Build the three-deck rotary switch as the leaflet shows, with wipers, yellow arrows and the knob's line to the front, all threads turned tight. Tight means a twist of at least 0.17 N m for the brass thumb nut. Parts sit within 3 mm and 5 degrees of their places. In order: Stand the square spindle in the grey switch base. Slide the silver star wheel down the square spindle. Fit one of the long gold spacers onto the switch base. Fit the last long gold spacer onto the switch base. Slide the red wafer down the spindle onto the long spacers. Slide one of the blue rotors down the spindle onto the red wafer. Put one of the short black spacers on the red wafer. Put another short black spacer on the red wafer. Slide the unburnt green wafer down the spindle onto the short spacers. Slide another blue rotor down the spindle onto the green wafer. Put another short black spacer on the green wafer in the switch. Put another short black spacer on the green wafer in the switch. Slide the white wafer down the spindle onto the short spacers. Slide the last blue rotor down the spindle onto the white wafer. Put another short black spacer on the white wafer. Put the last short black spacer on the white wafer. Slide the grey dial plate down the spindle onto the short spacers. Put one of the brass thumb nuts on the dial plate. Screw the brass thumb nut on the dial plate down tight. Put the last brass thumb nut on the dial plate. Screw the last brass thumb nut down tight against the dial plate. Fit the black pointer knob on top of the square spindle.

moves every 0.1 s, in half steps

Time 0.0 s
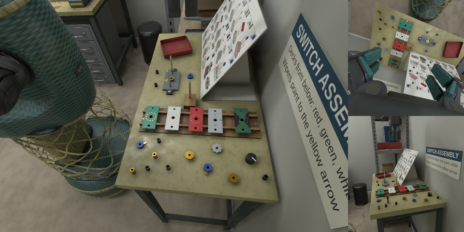C553 R503544351500600499506501600112e418490268

R500500500500500500460
R500512504500500500460
R505530508502500500460
R509554511502502500460
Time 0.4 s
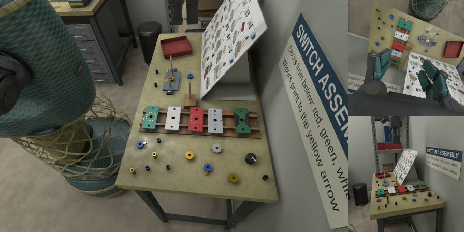C553 R504548352500600500506500600071e418490268

R511576513500502500460e526518499
R512590517500502500460e534520500
R514594519500502500474e534520502
R512592519500502500500e535518506
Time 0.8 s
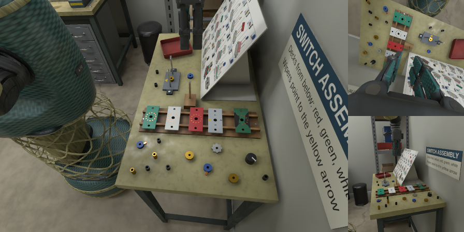C553 R506568356500600499508501600030e425494268

R512594519502502500500e535520508
R514592517502502500500e537520508
R512590515500502500500e537520510
R507576511500502498500e531518509
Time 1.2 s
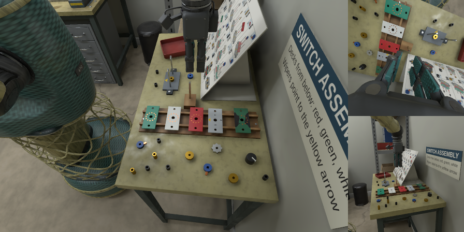C553 R509588359499600500509500600030e434498271

R503556506e521514504
R500530500
R500510500
hold
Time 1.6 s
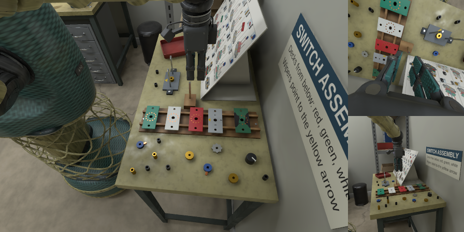C553 R509594359500600500509500600030e437500271

hold
R500502500
R498518502
R498536504500502500500
R498548504e519514504
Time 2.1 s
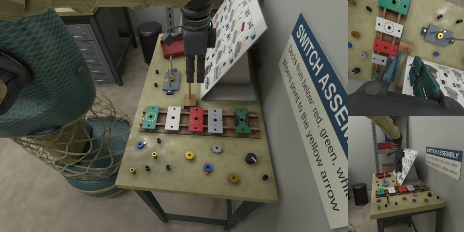C553 R509598360500600500510500600030e438501272

R498552504e521518504
R498548502e519514504
R500536502e514510502
R500518502e508506501
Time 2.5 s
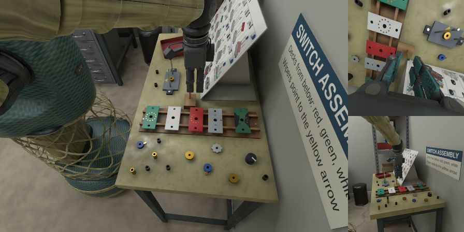C553 R509608360500600500510500599030e442504272

hold
R498500500
R498500500500500500470
R500500500
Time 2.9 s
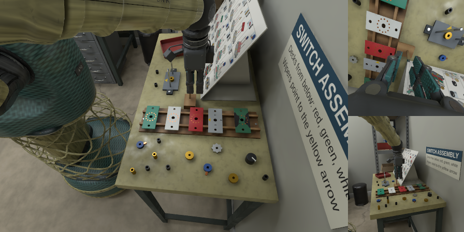C553 R509609360500600500510500599026e442504272

hold
hold
hold
hold
R500476500
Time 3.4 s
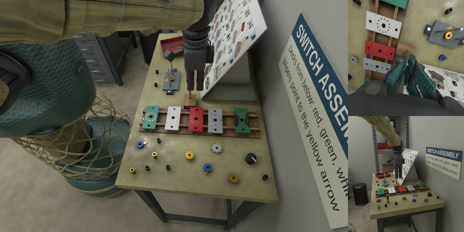C553 R509609360500600500510500599005e442504272

R494450503
R467440514e472476497
R439444529e466472498
R418464537e464468504
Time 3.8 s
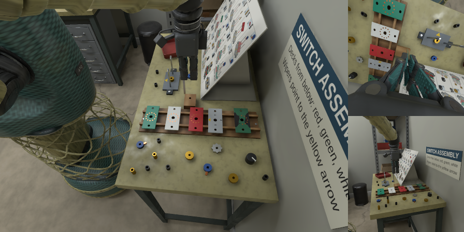C553 R504600362501600500510500599005e436499272

R404484543e469470509
R401496549e475470515
R409498554e487470526
R449498566e511476545
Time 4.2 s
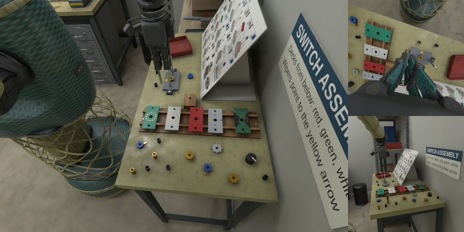C553 R482596374501600500510500599005e430492276

R496500573e533484563
R548508567e553502565
R576516550e560516556
R559530526e548520535
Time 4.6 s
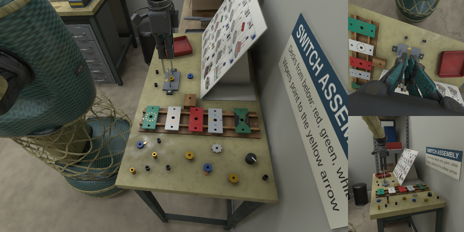C553 R489597387500600499510501599005e440491289

R527538509e530516519
R506526501
R500510500500500500500
hold
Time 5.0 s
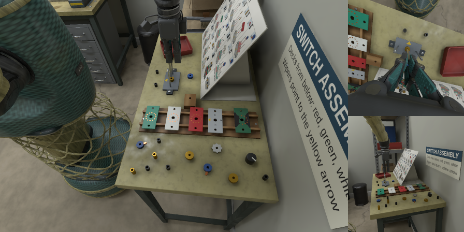C553 R492603388500600500510500599005e444493291

hold
R500502502
R498506502498500500500
R500508500
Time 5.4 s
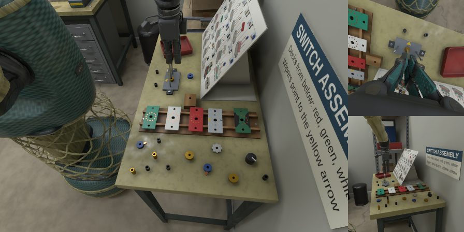C553 R492604389500600499510501599005e445493292

R500508500
R500512500
R500512500
R500508500
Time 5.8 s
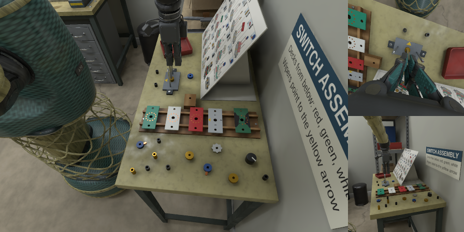C553 R492606388500600499510501599005e446493293

hold
hold
hold
R500504502
R500510502
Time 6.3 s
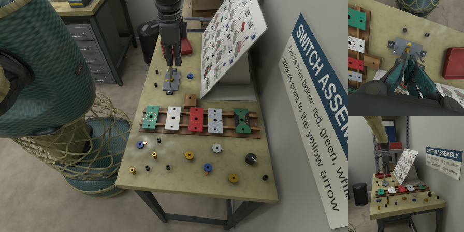C553 R492607388500600499510501599005e446494293

R500516500
R498516500
R498516500e508506503
R498522500e511508505
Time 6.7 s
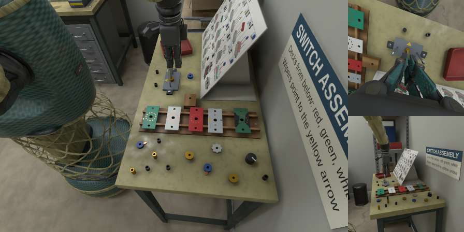C553 R492608388500600499510501599005e447494294

R498528500e511508505
R498534500e511508509
Re511508509
hold
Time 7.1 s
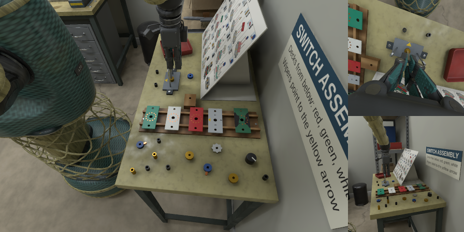C553 R492610389499600499510501599006e448495294

hold
R500520500
hold
R500516500
R500510500
R500506500
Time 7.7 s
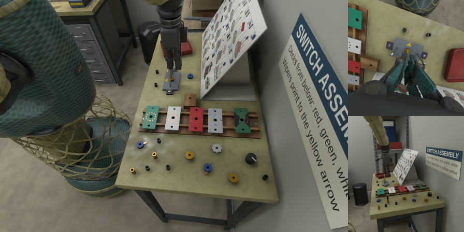C553 R492610389499600499510501599005e448495294

R500502500
R500498500
R500494500
hold
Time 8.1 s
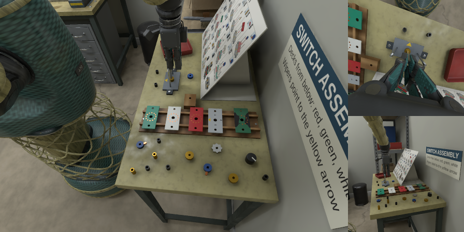C553 R492610388500600499510501599005e447494294

hold
R500496500498500500512
R500498500
hold
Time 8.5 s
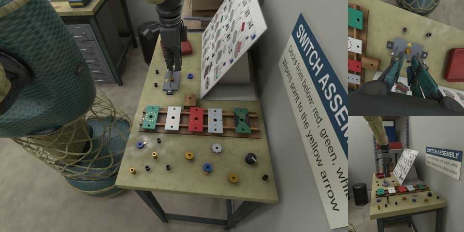C553 R492610388500600498510502599018e447494295

hold
hold
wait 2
R500480500e493498491
R500456498500500500526e482492484
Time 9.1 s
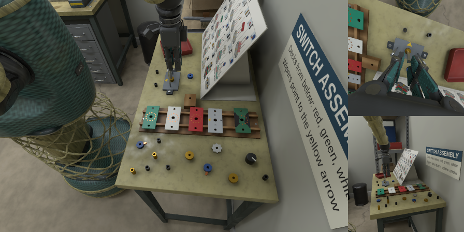C553 R492608388500600498510502599018e447494294

R504434485e469488473
R513430468e463492460
R526456441e470506445
R535492416500498500500e479522434
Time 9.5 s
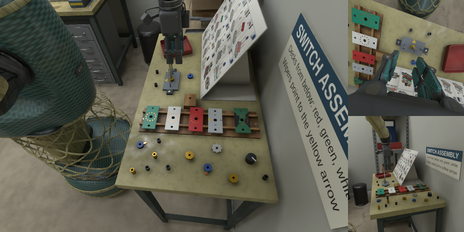C553 R495596381500600498510502599044e440493285

R540514407e483530434
R538520407e485532437
R538522409500498500500e485534441
R538524407e484534445
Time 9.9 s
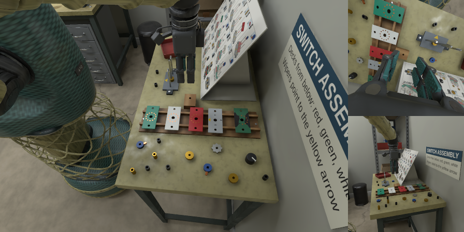C553 R503599361500600499509501600044e436500271

R538524407498498498500e484534449
R538522409498498498500e487534451
R537522411498498500500e487534453
R536522409e485534457
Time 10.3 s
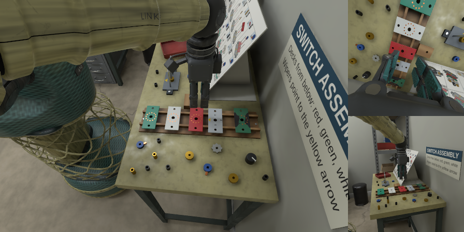C553 R511604343500600499507501600044e433508259

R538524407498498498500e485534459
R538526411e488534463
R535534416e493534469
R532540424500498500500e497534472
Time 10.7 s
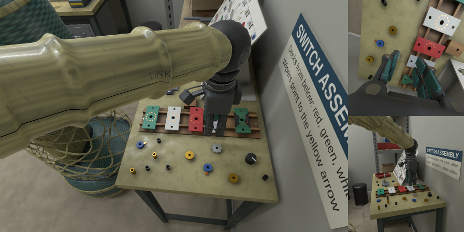C553 R519610323500600499506501600044e430516251

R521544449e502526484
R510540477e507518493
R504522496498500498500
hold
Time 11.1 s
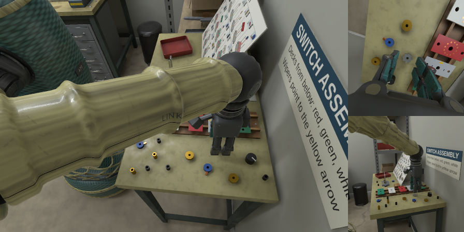C553 R523618313499600499505501600044e431521248

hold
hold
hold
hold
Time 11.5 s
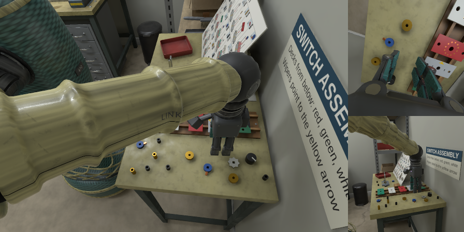C553 R523619313500600499505501600044e431521248

hold
R500498502
hold
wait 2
R511500489500504500488
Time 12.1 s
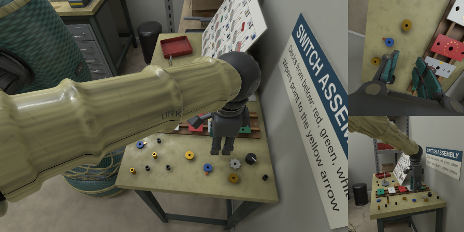C553 R523618313500600499506501600044e431520248

R523500473500510500500
R536500458500514500500
R543500451500516500500e508512497
R536500458500514500500e508512497
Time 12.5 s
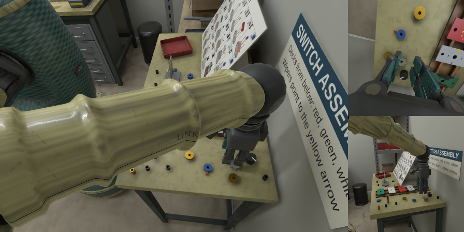C553 R531619304499600499516501599032e432522248

R525500471500510500500e506508499
R513498487
R504498498498502498500
hold
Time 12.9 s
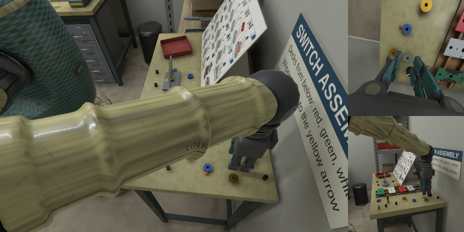C553 R534619301500600499520501598032e433523248

hold
R497504506
R495510511
R497516508
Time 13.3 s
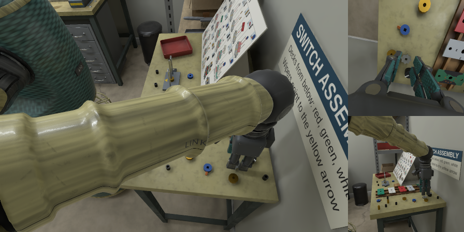C553 R533620302500600498520501598032e434523248

R500520504
R500522502
R500520500
R500518500500498500500
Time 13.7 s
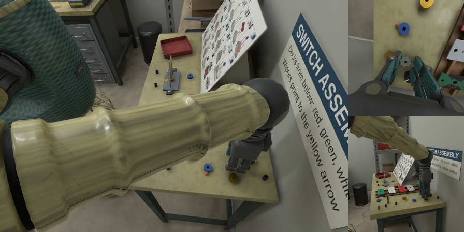C553 R533624302500600498520502598032e435524249

R500514502e504512496
R500510502
R498508500
hold
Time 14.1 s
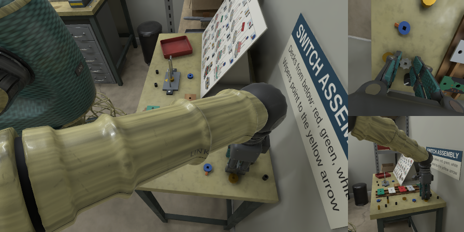C553 R533627302500600499519501598032e436526248

hold
R500500502500500500491
hold
hold
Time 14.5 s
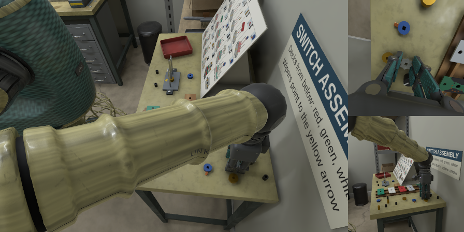C553 R533627302500600499519501598027e436526248

hold
hold
R500498500500500500495
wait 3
R500476502
R496452504
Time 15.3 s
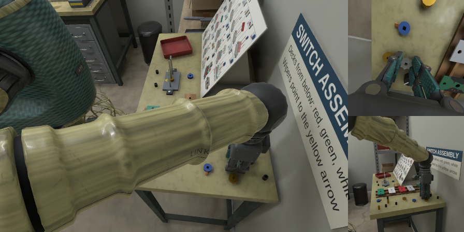C553 R533626302500600499519501598027e435525248

R486432522e482472504
R477424545e483468510
R467438568500498500500e490464517
R459456583e496464523
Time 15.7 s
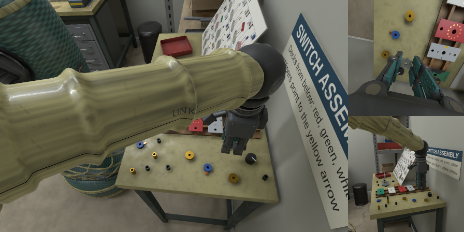C553 R528611311500600499519501598027e432518250

R454470590500498502500e501466526
R452478592500496502500e505470530
R452478592e505470532
R452478592502498502500e508468533
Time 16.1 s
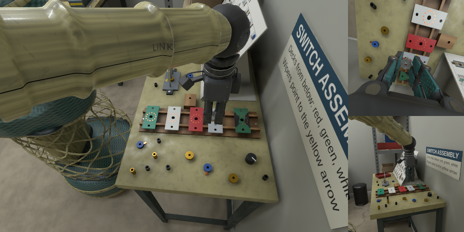C553 R518605331500600498517502599027e432510257

R452478594502496502500e510468537
R454478592e510468539
R454478592500498500500e511468541
R452478592502496500500e511468545
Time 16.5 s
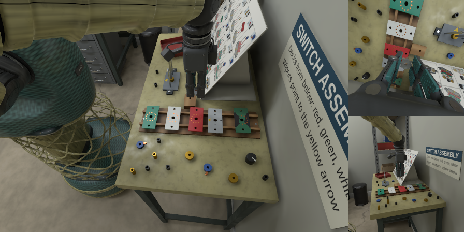C553 R509601348500600498515502599027e434503266

R452478594502496502500e511468549
R452478592e512468553
R452478592500498502500e512468555
R452480594502496500500e512470557
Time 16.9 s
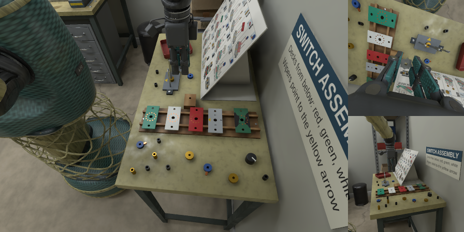C553 R498596369500600498513502599027e437495278

R454490594e517474561
R457502585e519480560
R470520558500498502500e521492544
R487532528
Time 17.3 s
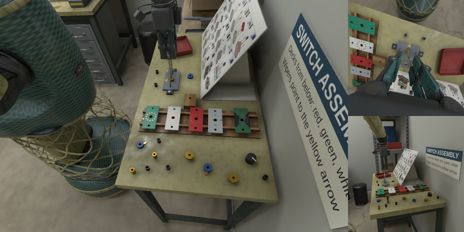C553 R488596388500600498511502599027e440490291

R497524506
hold
R498500500
R500500502
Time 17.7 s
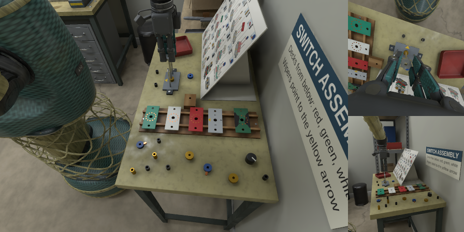C553 R488599389500600498510502599027e442491292

hold
hold
hold
R500500498
hold
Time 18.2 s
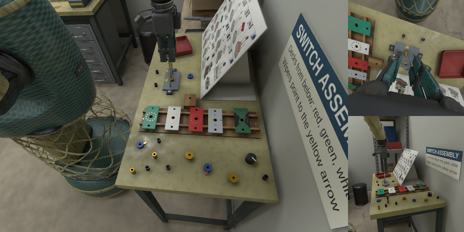C553 R488600389500600498510502599027e442491292

R500500500
hold
hold
R500502500500502500500
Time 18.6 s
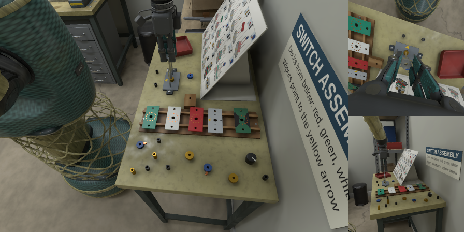C553 R488600389500600498510502599027e442491292

R500506500
R500508502500502500500
R500510502
R500510500
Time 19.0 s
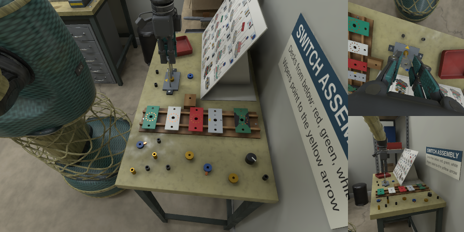C553 R488602389500600498512502599027e442491293

R500510500
R500506500
hold
hold
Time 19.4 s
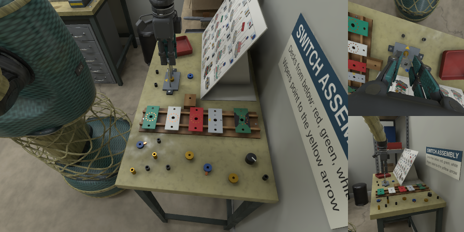C553 R488603389500600498512502599027e443491293

R500516500e510508499
R500536500e517512504
R500550500e521514510
R498552502e523514512
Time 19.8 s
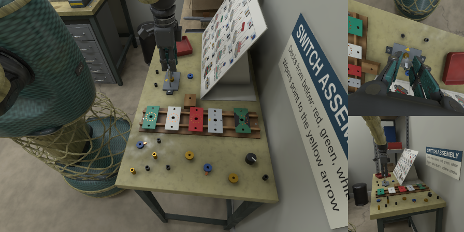C553 R488611389499600498512502599027e446493294

R500554502e524514513
R500552500e522514516
R500542500e517512512
R500528500500500500510e513508509
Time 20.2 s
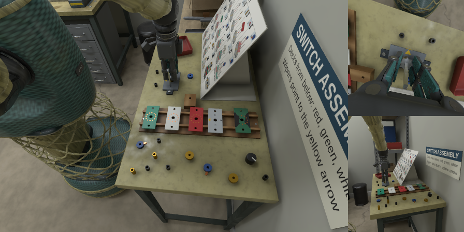C553 R488621389499600498512502599027e451496297

R498514500500500500508e506504503
hold
hold
hold
hold
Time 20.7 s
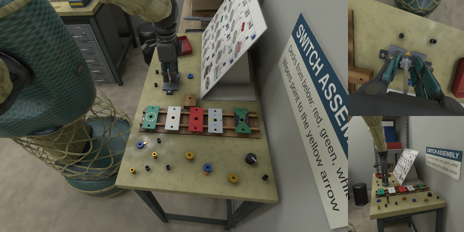C553 R488622389499600498512502599035e452497298

R500474502
R500446502
R500418500e465478474
R500402496500500500491e458478464
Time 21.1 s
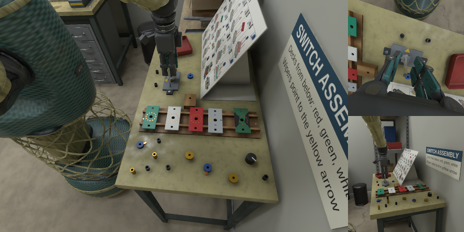C553 R488614389500600498512502599035e447493295

R499404476500496500500e450482451
R497422450500490500500e449494435
R493462420500486500500e453512417
R493500398500482500500e457530406
